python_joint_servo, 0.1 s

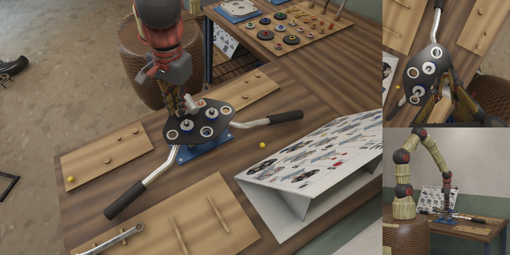R joints 13 -4 35 111 0 38 -134, 443 -97 991, 0 0 -100, -86 -51 0, 13. Torso joints 245. Camera 807 -196 1422, -54 20 -82, 43 90 -7
arm.servo_j([0.231, -0.073, 0.611, 1.938, -0.003, 0.666, -2.336])
arm.gripper.move(0.013)
torso.move(0.245)

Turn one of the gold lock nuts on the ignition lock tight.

arm.servo_j([0.238, -0.077, 0.613, 1.943, 0.000, 0.665, -1.909])
arm.gripper.move(0.008)
